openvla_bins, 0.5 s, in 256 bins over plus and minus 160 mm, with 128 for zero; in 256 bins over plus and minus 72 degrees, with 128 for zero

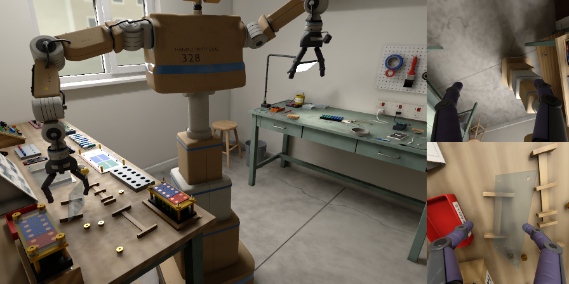R -500 184 922, 0 93 36, 90 -16 41, 90, tips 0 -54 146, 0 53 147. L 354 -256 1005, 0 93 37, -91 15 -38, 126, tips 0 75 146, 0 -74 147. Base. Camera 1371, 0 -93 -36

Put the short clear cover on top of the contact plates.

131 131 130 128 128 128 182 128 128 128 128 128 128 128 128 128 128 128 128 255 128 128 128 128 128 128 128 128 128
